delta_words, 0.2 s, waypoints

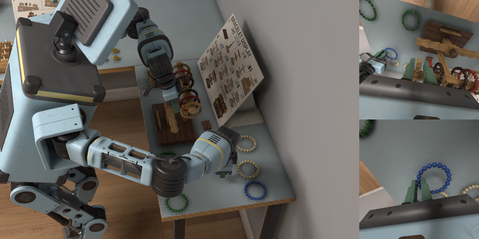R 174 1434 1046, 0 100 5, -2 -5 100, 11. L 3 1258 1213, 26 97 2, -18 3 98, 22. Base. Camera 1481, 1 74 67, 100 -1 0

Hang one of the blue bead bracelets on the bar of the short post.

R left 39 up 36 away 15 tipaway 8 cw 2 tipleft 1 close 5 L left 27 up 25 near 5 tipnear 7 cw 2 B500500500
